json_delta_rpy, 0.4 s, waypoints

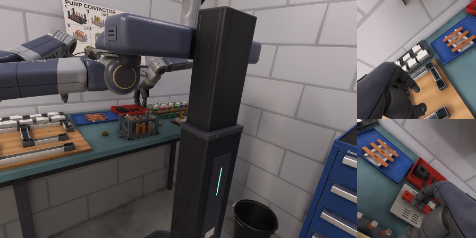R 412 -57 122, -1 0 -100, 100 1 -1, 37, tips 15 21 125, 23 73 126, 7 73 125, -10 40 66, -21 39 60. L 396 295 183, 1 0 -100, -100 -1 -1, 11, tips 15 -28 124, 15 -66 126, 7 -43 74, -10 -40 66, -22 -39 60. Base. Camera -473 450 390, 71 -63 -31, -63 -77 9

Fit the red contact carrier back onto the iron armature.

{"right": {"position": {"x": 73.4, "y": -48.1, "z": -30.7}, "rotation": {"roll": 0.0, "pitch": -0.5, "yaw": 0.3}, "thumb": {"thumb_x": 0.1, "thumb_y": -0.7, "thumb_z": 0.0}, "index": {"index_x": 0.0, "index_y": 0.1, "index_z": 0.0}, "middle": {"middle_x": 0.1, "middle_y": -0.1, "middle_z": 0.1}, "ring": {"ring_x": 0.0, "ring_y": -0.5, "ring_z": 0.3}, "little": {"little_x": 0.6, "little_y": -0.4, "little_z": 0.3}}, "left": {"position": {"x": -0.2, "y": 0.3, "z": 0.3}, "rotation": {"roll": 0.1, "pitch": 0.0, "yaw": 0.0}, "thumb": {"thumb_x": 0.3, "thumb_y": 0.2, "thumb_z": -0.3}, "index": {"index_x": 0.6, "index_y": 0.1, "index_z": -0.7}, "middle": {"middle_x": -0.1, "middle_y": 0.0, "middle_z": 0.1}, "ring": {"ring_x": -0.1, "ring_y": -0.2, "ring_z": 0.5}, "little": {"little_x": 0.3, "little_y": 0.0, "little_z": 0.3}}, "base": {"forward": -0.1, "left": 0.0, "turn_left": 0.0}}
